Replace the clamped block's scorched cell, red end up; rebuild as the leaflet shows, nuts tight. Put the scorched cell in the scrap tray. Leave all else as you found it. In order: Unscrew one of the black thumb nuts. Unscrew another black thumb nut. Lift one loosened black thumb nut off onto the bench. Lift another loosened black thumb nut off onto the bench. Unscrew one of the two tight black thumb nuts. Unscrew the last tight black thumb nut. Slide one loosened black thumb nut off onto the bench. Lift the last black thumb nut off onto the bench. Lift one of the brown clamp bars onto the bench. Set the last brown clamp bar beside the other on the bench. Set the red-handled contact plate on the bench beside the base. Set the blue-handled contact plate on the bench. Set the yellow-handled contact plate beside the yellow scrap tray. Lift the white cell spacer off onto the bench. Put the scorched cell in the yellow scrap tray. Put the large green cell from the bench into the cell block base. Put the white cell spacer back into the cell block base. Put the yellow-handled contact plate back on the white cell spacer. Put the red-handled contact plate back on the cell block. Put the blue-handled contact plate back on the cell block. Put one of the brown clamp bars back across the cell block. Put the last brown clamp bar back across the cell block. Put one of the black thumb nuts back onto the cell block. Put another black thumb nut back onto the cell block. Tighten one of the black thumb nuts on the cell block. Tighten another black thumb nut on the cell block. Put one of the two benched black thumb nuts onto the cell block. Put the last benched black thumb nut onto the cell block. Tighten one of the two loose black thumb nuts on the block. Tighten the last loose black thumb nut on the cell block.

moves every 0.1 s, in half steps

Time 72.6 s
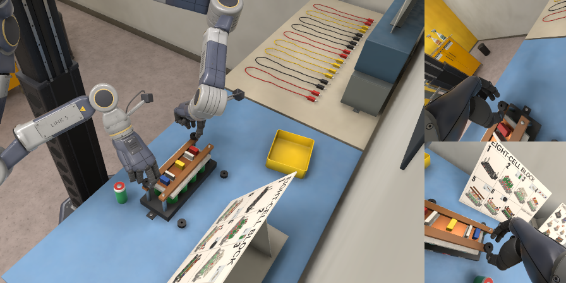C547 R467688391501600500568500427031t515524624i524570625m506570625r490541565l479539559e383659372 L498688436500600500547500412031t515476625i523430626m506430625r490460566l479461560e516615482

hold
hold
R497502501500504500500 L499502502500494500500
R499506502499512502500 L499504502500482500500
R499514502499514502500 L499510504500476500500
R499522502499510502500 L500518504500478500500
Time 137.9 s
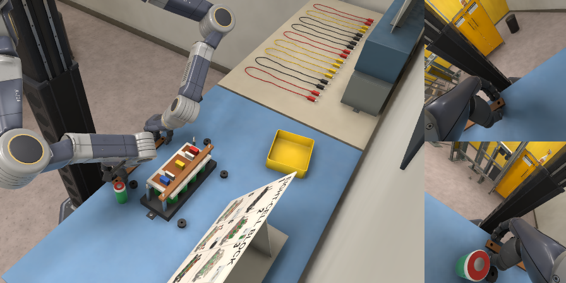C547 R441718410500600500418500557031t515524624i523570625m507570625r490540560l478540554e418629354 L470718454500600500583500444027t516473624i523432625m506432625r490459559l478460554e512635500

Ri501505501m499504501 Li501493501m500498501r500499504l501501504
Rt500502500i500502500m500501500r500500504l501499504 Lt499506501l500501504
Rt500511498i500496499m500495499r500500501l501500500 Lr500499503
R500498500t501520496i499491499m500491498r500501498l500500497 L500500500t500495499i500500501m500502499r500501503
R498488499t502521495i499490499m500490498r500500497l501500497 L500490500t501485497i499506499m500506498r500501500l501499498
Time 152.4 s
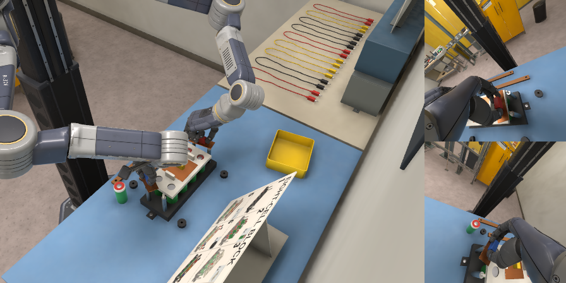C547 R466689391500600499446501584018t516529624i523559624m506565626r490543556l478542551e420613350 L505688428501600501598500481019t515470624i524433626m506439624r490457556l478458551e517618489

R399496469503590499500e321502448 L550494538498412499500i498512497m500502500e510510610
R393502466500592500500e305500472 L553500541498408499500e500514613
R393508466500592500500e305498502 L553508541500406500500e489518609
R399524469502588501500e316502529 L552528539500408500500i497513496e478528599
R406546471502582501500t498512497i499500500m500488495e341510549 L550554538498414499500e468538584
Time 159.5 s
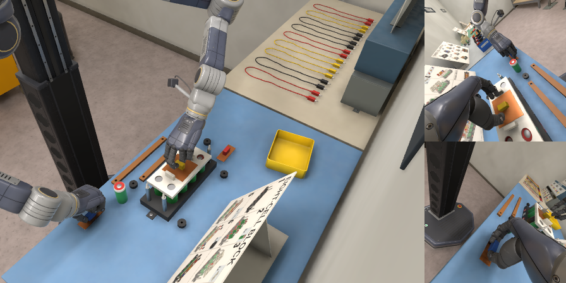C547 R428716378500600500542500591018t514528624i523558624m506565626r490543556l478542551e354625355 L489689410500600500556500583040t515481624i523425626m506426625r490460566l479461560e518622505

L499512502t500495500m500504500
L499524502t500499500i500502500m500501501
L499528504t500495499i500502500m500502500r500500499l500500499
Rt500513496 L499526504t500499500r500499500l500499500
L499516502t501493499i500503499m500504499r500500499l500500499e498506495
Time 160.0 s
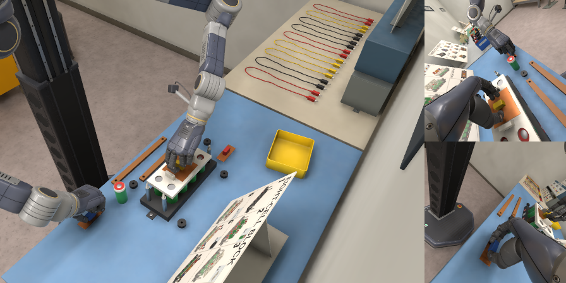C547 R428716378500600500542500591018t514528624i523558624m506565626r490543556l478542551e354625355 L489695410500600500556500583030t515475624i523430625m506430625r490460566l479461559e516625505

L497508501t500500501i500501500m500501500r500500501l500500501e500498494
L499502502t500494499i500503500m500503500r500500499l500500499
Lt500503501i500499501m500499501r500500501l500500501
hold
hold
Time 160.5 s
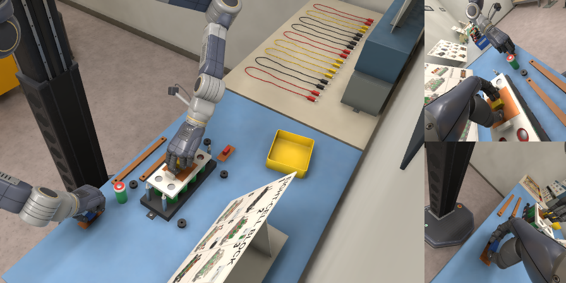C547 R428716378501600500542500591018t515528624i523558624m506565626r490543556l478542551e354625355 L489696410500600500556500583029t515475625i523431626m506431625r490460566l478461560e516625504

Rt500510498m500490496 Lt500496500i500505500m500505500
Rt500503499m500497499 Lt500494500i500506500
Rt500499500i500501500m500501500 Lt500494500i500506500m500506500
Rt500498500i500503500m500502500 Lt500495500i500506500m500506500
Rt500497500i500504500m500503500 Lt500495500i500506500m500505500
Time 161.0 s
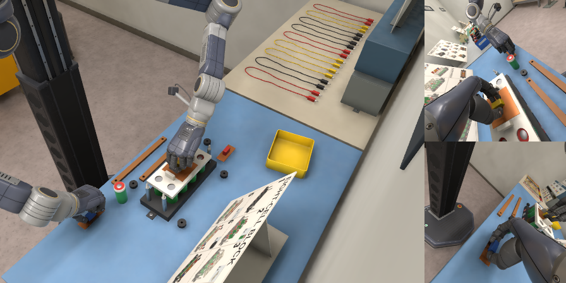C547 R428716378500600500542500591023t515526624i523560624m506567626r490543556l478542551e354625355 L489696410500600500556500583014t515468625i523439626m506439626r490460567l478461560e516625504

Rt500496500i500505500m500504500 Lt500495500i500506500m500506500
Rt500489500i500515501m500511500r500498504l500500503 Li500503500m500501500
Rt500482500i500523501m500518499r500499503l500499503 Lt500492497i499505498m500504498r500500499l501500499
Rt500476500i500528501m500523499r500498507l501498506 Lt501483494i499508497m500507496r500500497l501500497
Rt500474499i500528500m500525499r500499504 Lt502478491i498511495m500511494
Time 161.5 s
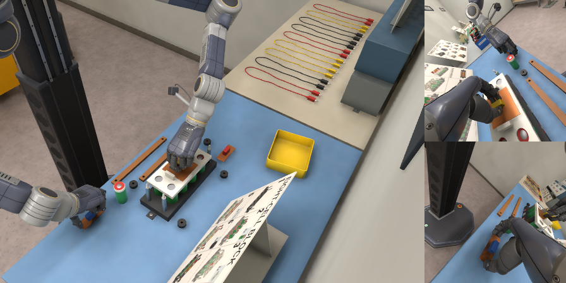C547 R428716378500600500542500591071t515504624i524589626m506590625r490541561l479540556e354625355 L489696410500600500556500583009t515466624i524441626m506441625r490460565l479461558e516625504

Rt500480499m500520500r500500504l500500503 Lr500500497l501500497
Ri500511498r500500502l500500502 Lt502478492i498512496r500500497l501500497
Ri500504499r500500502 Li498512496r500500497
Lr500500497l500500498
Ri500501500r500499501l500500501 Lr500500497l500500498
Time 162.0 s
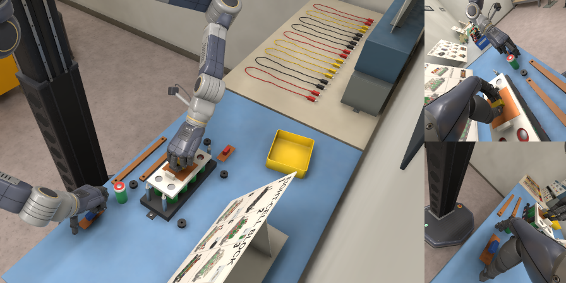C547 R428716378500600500542500591096t515488623i524606624m506606625r490541565l479540559e354625355 L489696410500600500555500583009t515465624i524442626m507442625r490460560l479461554e516625504

Rr500499501
Rr500499501 Lr500499497l500499498
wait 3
Lt503478492r499499499l500499499
hold
hold
Lm499510496r500498499l500499499
hold
R499494502
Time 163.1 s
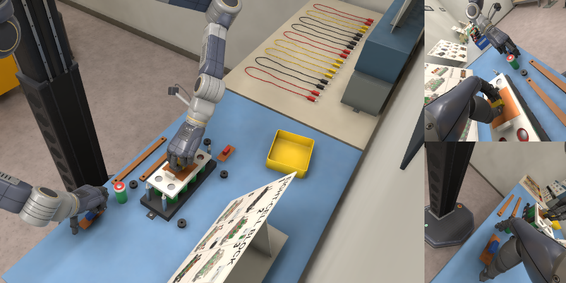C547 R428716378500600500542500591096t515488623i524606624m506606625r490540566l478540559e354625355 L489696410500600500556500583009t516465624i524442626m507441625r490457556l478458551e516625504

R499486502
R499480502
R499478502
R499474504
R500466504500502500500e496474492
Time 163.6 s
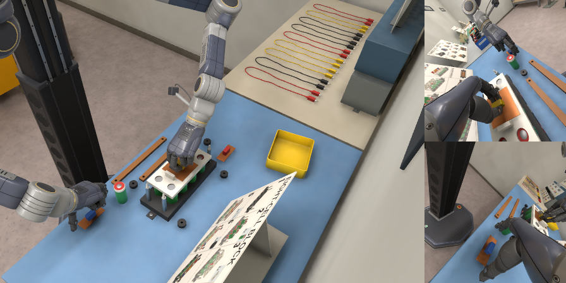C547 R428710378501600500542500591096t515488623i524606624m506606625r490540566l478540559e353622355 L489696410500600500556500583009t516465624i524442626m507441625r490457556l478458550e516625504

R506454507500506500500 L499490504
R515442510500514500500 L499482504
R532436518500526500500 L499474502
R547438528500538500500 L501468503
R560450533500550500500e520466482 L512466509
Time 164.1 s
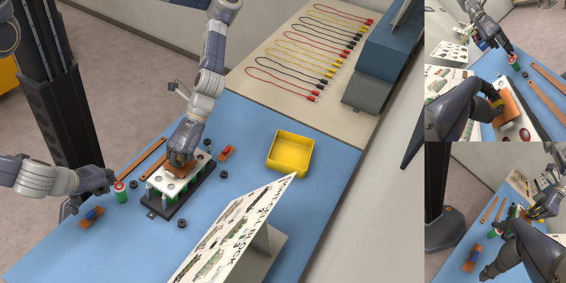C547 R434695382500600500558500581096t515488623i524606624m506606625r490540566l478540559e352614353 L489691410500600500556500583009t516465624i524442626m507441626r490457556l478458550e517623505

R566462535500556500500 L525468514
R563474536500552500500 L541478522
R557484536501546498500e540506483 L556488527
R555488536501544498500e518568504 L563494530
R559492537501550498500e514622526 L570496535t504478492m498511495
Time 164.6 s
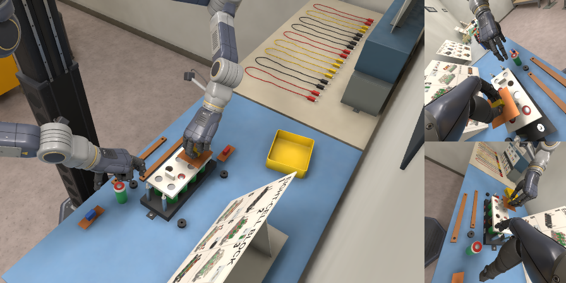C547 R451689391500600500589500546096t515488623i524606624m506606625r490540566l478540559e361614348 L501687415500600499555500583009t516465624i524442626m507441626r490457556l478458550e517622512

R565496537500558500500e532646540 L582498539
R575498539498562499500e561648553 L593504543e497502518
R581500541498566499500e589640563 L602510547e496504509
R585504542498568499500e609624575 L602526547e496512499
R585506542498568499500e618606589 L592548545e495522485
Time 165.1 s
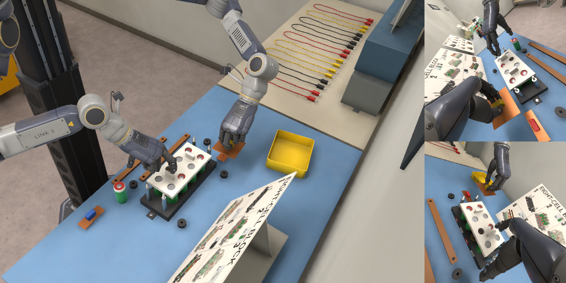C547 R473688401501600500599499489096t515488623i524606624m506606625r490540566l478540559e379651364 L527690427500600499555501583009t517466625i524442626m505442625r490457556l478458550e516624517

R574510541498564499500e606588606 L572566536e493530474
R557518536499554502500e590558591 L547578524e491536462
R541524528499540502500e571526554 L523574513t502478491m500509496e491534462
R527524519498528499500 L509558505e493528467
R514518509499516497500 L502536501501500498500e496516475
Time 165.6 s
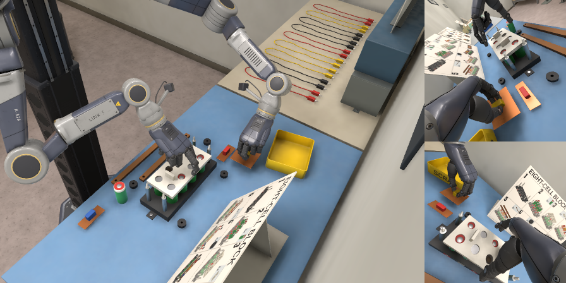C547 R488693409500600500584500446096t515488623i524606624m506606625r490540566l478540559e402665383 L540709433499600499556501583009t516465624i524442626m506442626r490457556l478458550e513632510

R503510503 L498516499
R499504502
R497502501500500500500 L496498500
hold
hold
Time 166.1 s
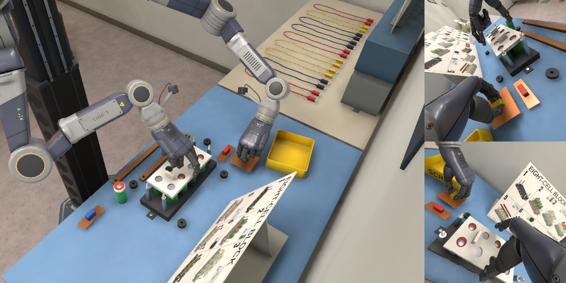C547 R489695410501600500583499444096t515488623i524606624m506606625r490540566l478540559e402665383 L540712433500600500556500583009t516465624i524442626m506442626r490457556l478458550e513633508

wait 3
L496496499
hold
L496496499
hold
hold
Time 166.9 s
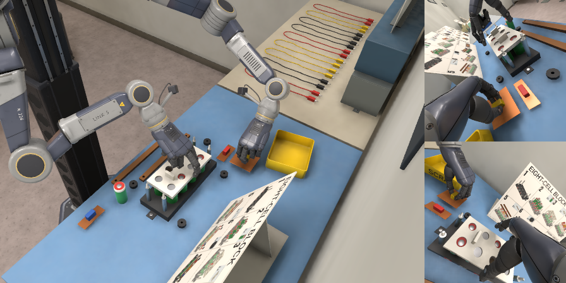C547 R489695410501600500583499444096t515488623i524606624m506606625r490540566l478540559e402665383 L540712432500600500556500583009t516465624i524442626m506442626r490457556l478458550e513633508

R498508499500502500500 L498502499500504500500
R498518499 L498510499500506500500
R496524500499502502500 L496512499500506500500
R496522500 L496512500
R497514501 L497508501
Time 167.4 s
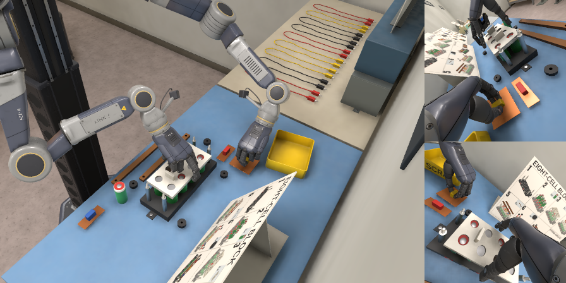C547 R489700410500600499582500442096t515488623i524606624m506606625r490540566l478540559e401666385 L540715432500600500559500581009t516465624i524442626m506442626r490457556l478458550e512634505

R498506499
hold
hold
Lt501478492i497513495
L497498501
Rt500508501i500496501m500496500 L497500501t501484495i498510497m500507497
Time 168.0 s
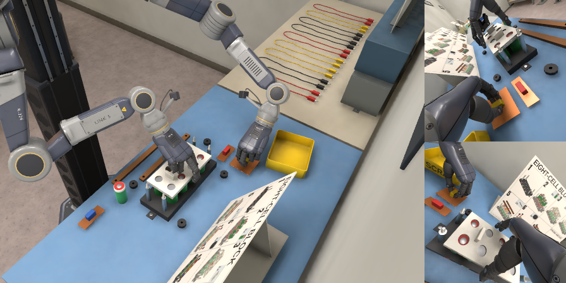C547 R489700409500600499582500442096t515488623i524606624m506606625r490540566l478540559e401666385 L540715432500600500559500581009t516465624i523442626m506442626r490457556l478458550e512635505

R496500500t500509501i500495501m500495500 Lt501494498i500503499m500503499
Rt500508501i500494501m500495500 Lt501500500i501499500m500499500
Rt500501500i500498500m500495500 Lt501502500i500497500m500498500
R496498499t500503500m500499500 Lt500503500i500496500m500496500
Rt500512502i500495502m500496501r500500499l501500499 Lt500503500i500496500m500496500
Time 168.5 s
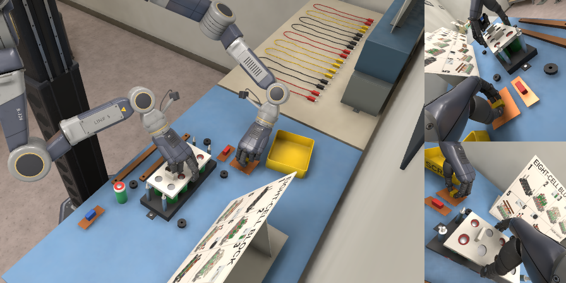C547 R489700409500600499582500442092t515494624i524601625m506601625r490540566l478540559e400666385 L540715432500600500559500581014t516469625i524439626m506440626r490457556l478458550e512635505

Rt500521502i500491502m500493501r500500497l501500497 L496496499t499511500i500489500m500489500r500502504l500502504
Rt501526501i499487502m500488500 L497492501t499512500i500487500m500486500r500501504l500501503
Rt501525501i499487502r500500497 L497486501r500502507l501502506
Rr500500497l500500498 L497482501i500495499l500501502
R497496501l500500498 L497478501r500500504l500500502
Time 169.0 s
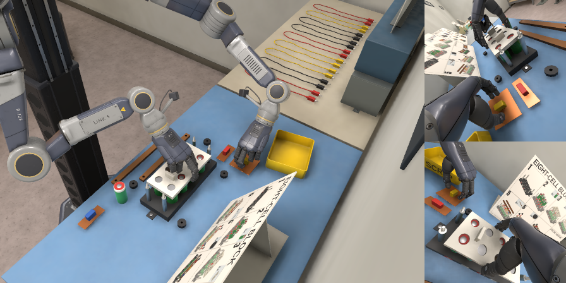C547 R489700409500600499582500442089t515497624i524600625m506600625r490540562l479540556e400666385 L540713432500600500559500581041t515481625i524425626m506424626r490460563l478460556e513634506

R497488501r500500497l500501498 L497472501r500500502l500500502
R497476501 L493464497500502500500r500500502
R496464499501498498500r500501497l500501498 L483456494502506501500
R494450493501494498500e511488481 L471448491500512500500r500500501l501500502e512472507
R485434477500480500500e496482464 L451446482500520500500r500500501
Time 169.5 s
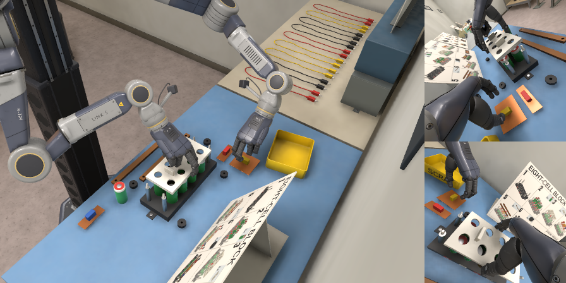C547 R488694409500600500582500443089t515497624i524600625m506600625r490540558l479541553e402665383 L538704431500600500561500579042t515482625i524425625m506424626r490460565l478460558e515629510

R472428462499464502500r499501499l500501498e468484460 L434454475500528500500
R459452444502448501500e426498481 L430468472500530500500
R452480433502438501500e402498483 L435480474500528500500l500501500
R450494428500432500500r500501499e404478464 L436486476500526500500
R448500423500426500500e412452444 L434490475500528500500
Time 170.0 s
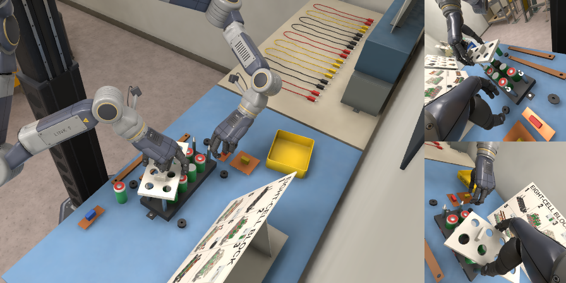C547 R478682394500600500600500491089t515497624i524600625m506600625r490541557l478542551e383661375 L520695424500600500581500559042t515482625i524425625m506424626r490460566l479461559e516625506

R443504417500422500500e423438437 L430494472500532500500
R442512414500420500500e441438446 L428498471500532500500
R445522418500422500500e467448458 L428498471500532500500
R448536421502426501500 L425498472499534502500
R454562429502432501500 L419500470499536502500
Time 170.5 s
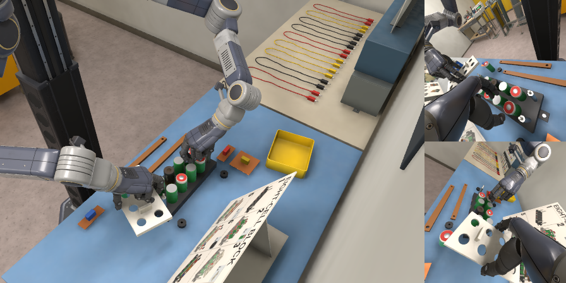C547 R463688371499600500580501560089t515497624i524600625m506600625r490542556l478542551e369647362 L500694416500600500595500531042t515482625i524425625m506424626r490460566l479461559e516625494

R463584444501444498500 L421502471500534500500
R473596464500462500500 L429504473500530500500e486498441
R484590481498478499500 L441504480500526500500
R492570493498488499500 L456504486500520500500
R496546500 L470504493499512502500
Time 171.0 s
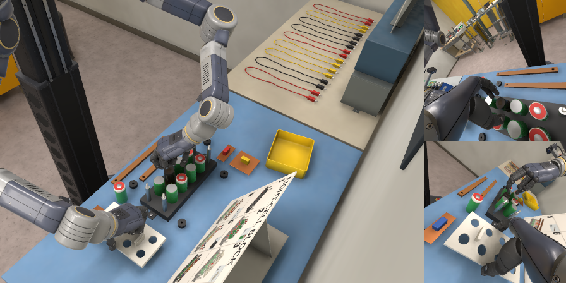C547 R457711361500600501556499583089t515497624i524600625m506600625r490542556l478542551e374650363 L482695408500600500600500505042t515482625i524425625m506424626r490460566l479461559e512626480

R499522504 L484504498499506502500
L496502500500502500500
L499500502
R499498502
hold
hold
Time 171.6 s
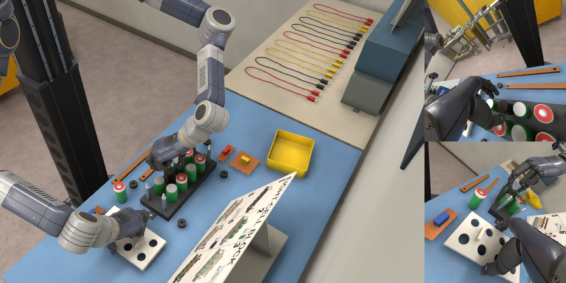C547 R457715361500600500556500583089t515497624i524600625m506600625r490542556l478542551e374651364 L480696408500600500600500502042t515482625i524425625m506424626r490460566l479461559e511626478

hold
hold
R500496504 L500500506
hold
R500498504 L500500504
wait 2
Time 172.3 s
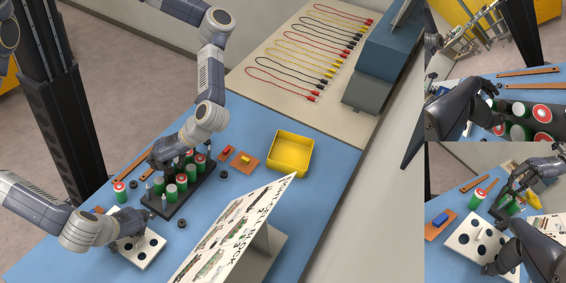C547 R457715362500600500556500583089t515497624i524600625m506600625r490542556l478542551e375651364 L481696408500600500600500502042t515482625i524425625m506424626r490460566l479461559e511626478

R497504501498500499500e499496497 L499512504498500499500
R495512502497500497500e497500501 L500524504
R495516502 L501530503
R499516504 L499528502
R499510502 L499518504
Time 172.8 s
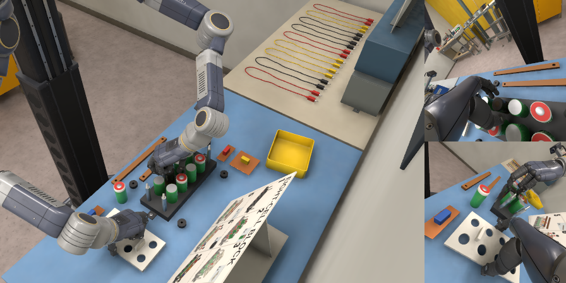C547 R456718362501600499556500583089t515497624i524600625m506600625r490542556l478542551e374651365 L481702408500600500600500502042t515482625i524425625m506424626r490460566l479461559e509629478

R499504502 L499506502
R499502502 L499502502
hold
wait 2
R499502502t500512501i500494501m500494500 L501498503t500494500i500504501m500506500
Rt499500500i500499500m500499500
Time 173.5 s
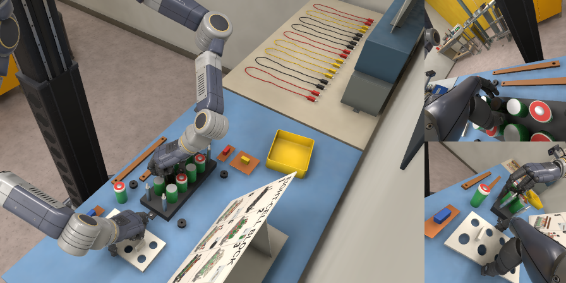C547 R456718362502600499556500583089t515496624i524601625m507601625r490542556l478542551e374652365 L481703408500600500600500502040t515480625i524425625m506425626r490460566l479461559e509630478

Rt500499500i500502500m500502500 L500498504t500494499i500505500m500506499
Rt500498500i500503500m500503500 Lt500495500i500507500m500506500
Rt500498500i500504499m500505500 Lt500496500i500507500m500506500
Rt500494499m500506500r500499502l500499501 Lt500499500i500506500m501500500
Rm500505501r500497503l500500503 L501500503t500496499i499503499m500503499
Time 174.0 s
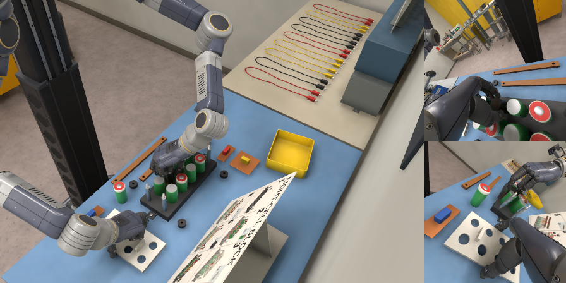C547 R456719362502600499556500583096t515491624i524603625m507605625r490542557l478542551e374652365 L481703408500600500600500502027t515475625i524434626m506432626r490460566l479461559e509630478

Ri500503499m499504501r500499506l500499503 Lt501487497i499506498m500506497r500500498l500499499
Rl501498506 Lt501483496i499507498m500509497r500500497l501500497
Ri500504499r500500503 Lm500508497l501499497
Ri500502499r500500502l500500503 Li499508498r500500497
Rm499500500r500500502l500500502 Lr500500497l501500498
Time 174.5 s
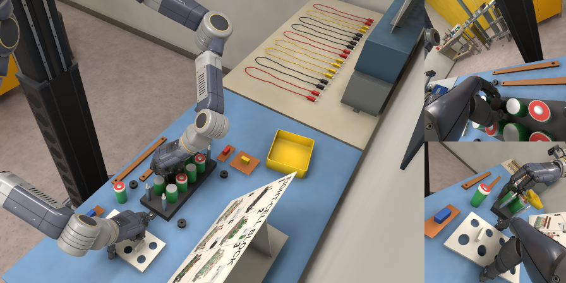C547 R456718362502600499556499583096t515488623i524606624m506608625r490540563l478540558e374652365 L481703408500600500600500502025t515473624i524434626m506433625r490460563l479460556e509630478

Rr500500502 Ll500500498
Rm499499500r500500502 Lt502485496r500500497l500500498
Rr500500502
Lr500499497l500499498
Rm500499501
hold
Rm500498501 Lr499499498l500499498
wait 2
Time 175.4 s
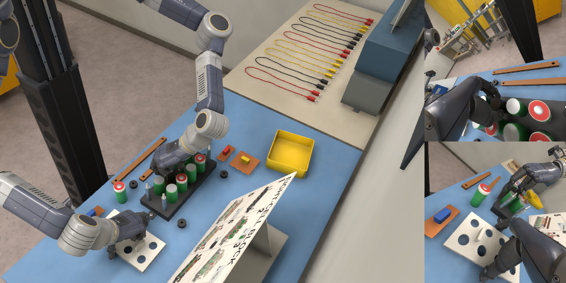C547 R456718362502600499556499583096t515488623i524606624m506608625r490540566l478539559e374652365 L481703408500600500600500502025t515473624i524434626m506433625r490458557l478459551e509630478

Lr500498499
Rm500498500
Rm500497500
hold
hold
hold
hold
Rm499497501
hold
hold
hold
Rm500496501
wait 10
Lt503484496
hold
hold
hold
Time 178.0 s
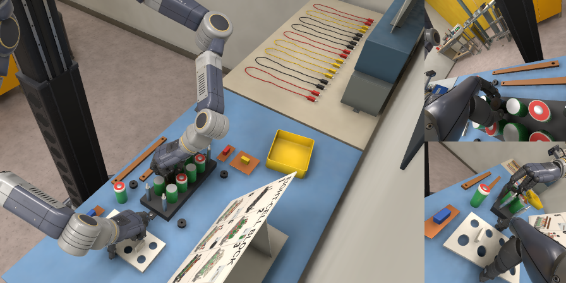C547 R457718362502600499556499583096t515488623i524606624m506607625r490540566l478539559e374652365 L481703408500600500600500502025t516473624i524434626m506433625r490457556l478459551e509630478

hold
hold
Rm500496501
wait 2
R497496501
R497484501
R499480502
Rm500502499
Rm500503499
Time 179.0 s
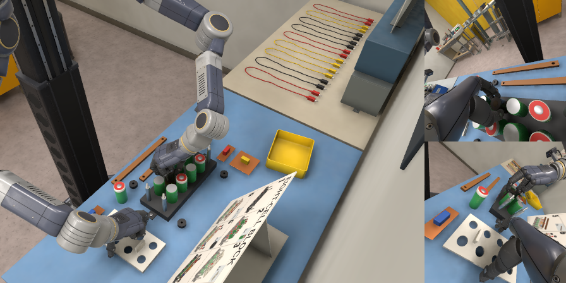C547 R456716362502600499556500583096t515488623i524606624m506603626r490540566l478539559e373651365 L481703408500600500600500502025t516473624i524434626m506433625r490457556l478459551e509630478

hold
hold
Rm500501500
R499496502t500511501i500489501m500494500
R499488502t500517501i500483501m500488500
R499478504t500515501i500485501m500488500
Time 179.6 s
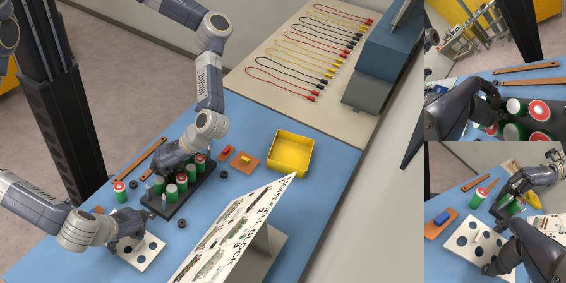C547 R456714362501600499556500583079t515501624i524593625m506597625r490540566l478539559e373651364 L481703408500600500600500502025t516473624i524434626m506433625r490457556l478459551e509630478

R498472506500498500500t500513500i500487500m500488500
R498466506500496500500t500514500i500487500m500488500 L499496504
R498460510500494500500t500513500i500488500m500488500 L499486504
R496456516500490500500t500505500i500495500m500488500e498482482 L501476503
R493454525500482500500t500502500i500496500m500495500 L501466503e510480502
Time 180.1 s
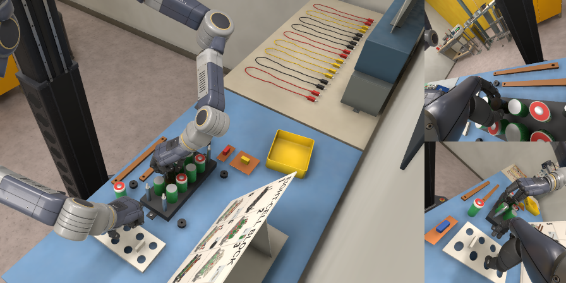C547 R456704364502600499550500586047t515516624i524577625m506579625r490540566l478539559e372648362 L481700408500600500600500502025t516473625i524434626m506433625r490457556l478459551e510629479

R489454534500474500500t500502500i500498500m500495500 L499458504t501484495m499507498e511478500
R488462544499466502500m500499500 L499454504t501481494i498510497m499508498e510478502
R485472552501458503500t500499500 L499452504t502479493i498511496m500509497e510478502
R483482556501454503500t500504500i500498500m500498500 L499448504t502478493i498512496m500510496e510476502
R483490558499454502500t500501500i500500501m500499500 L509448505500494500500e511478511
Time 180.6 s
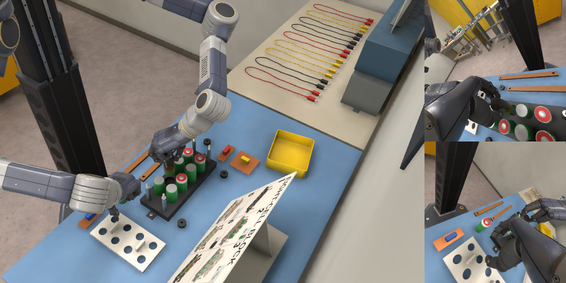C547 R452696377501600499516501599042t515518624i524574625m506576625r490540566l478539559e375643357 L481687409500600500600500503024t516472624i524434625m506433625r490457556l478459551e513622480

R483496558500454500500t500507499i500497500m500497499r500500499 L537458514500478500500t502479493e516484536
R483498556502454501500t500499500i500501500m500499500r500501500 L567474525500460500500m500510497e520490561
R487500553501458503500r500500501 L596484536499446502500e520494584
R489502547499464502500m500501501r500500501 L612488542499436502500e515498591
R488504538500470500500 L619492542500432500500e508500588
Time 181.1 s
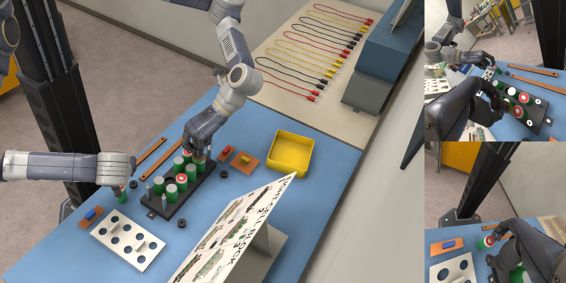C547 R448697390500600499477501597042t515519624i524575625m506575625r490540567l478539559e383642355 L505682416500600500588501547024t515472624i524434625m506433626r490457556l478459551e518620498

R489504530500476500500 L618494540500430500500e500500579
R492504522500482500500 L616496539500430500500e498498570
R494504517502488501500 L615498541501430498500e495498560
R496504509502494501500 L617500542501432498500e494496549
R498504506500498500500 L618500540500432500500e494494538
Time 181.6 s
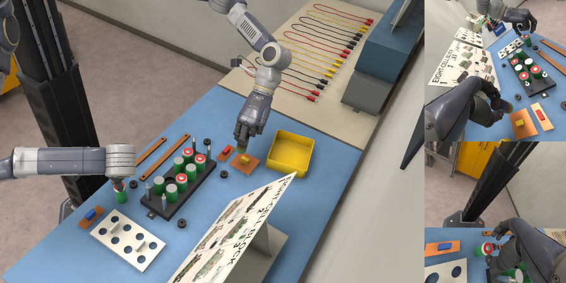C547 R447698395500600500464500593042t515518624i524575625m506576626r490540567l478539559e386642355 L538681427499600500540500592024t515472624i524434625m506433626r490457556l478459551e517619517

L618502540500430500500e496494528
L618504540499430497500e497496520
L617508542501432498500e499494508
L614512538501434498500e502496494
L604520535501438498500e504498484
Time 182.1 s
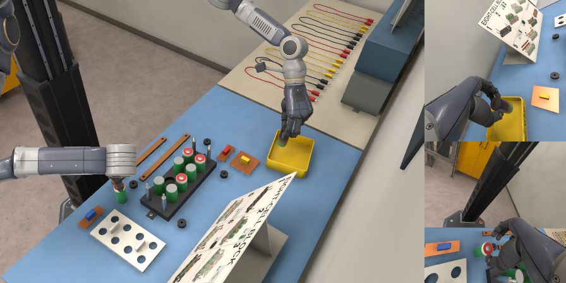C547 R447698395500600500464500593042t515518624i524575625m506576626r490540567l478539559e386643355 L571684438499600500476500597024t515472624i524434625m506433626r490457556l478459551e517618521

L589528529501446498500e505500474
L561532519501462498500
L531532509501480498500
L509520504501492498500
L500506500
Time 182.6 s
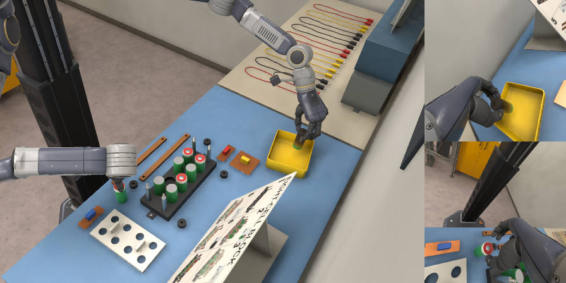C547 R447698395500600500464500593042t515518624i524575625m506576626r490540567l478539559e386643355 L583692442499600500452500588024t515472624i524434625m506433626r490457556l478459551e517620516

hold
hold
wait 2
L496496499
R496500499 L494496498
L494496498
